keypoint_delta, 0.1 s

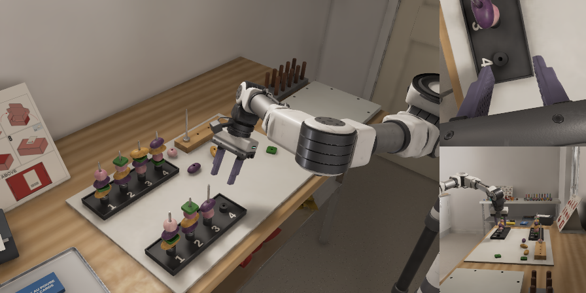R 41 705 850, -28 91 -32, -76 0 65, 46. Base. Camera 1643, 3 58 81, 100 -5 0

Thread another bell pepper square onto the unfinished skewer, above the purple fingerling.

R514506554503500499501500497 B500500500
